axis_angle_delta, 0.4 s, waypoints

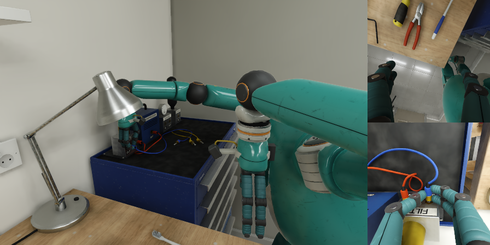R 637 -108 59, -1 -13 -99, 30 94 -13, 7, tips 0 -13 145, 12 11 146, -12 12 146. L 234 301 114, 0 0 -100, 0 -100 0, 126, tips 0 75 145, 12 -74 147, -12 -74 147. Base. Camera 309 719 418, 13 -95 -30, -99 -13 -2

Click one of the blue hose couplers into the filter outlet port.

right position: 1.1 -0.3 0.2; rotation: -0.10 -0.99 -0.06 0.9; gripper: 0.0; thumb: 0.0 2.4 -1.3; index: 0.0 -1.7 -0.9; middle: 0.0 -1.9 -0.9
left position: 0.2 0.0 0.0; rotation: -0.10 0.99 0.07 0.1
base: 0.0 0.0 0.0
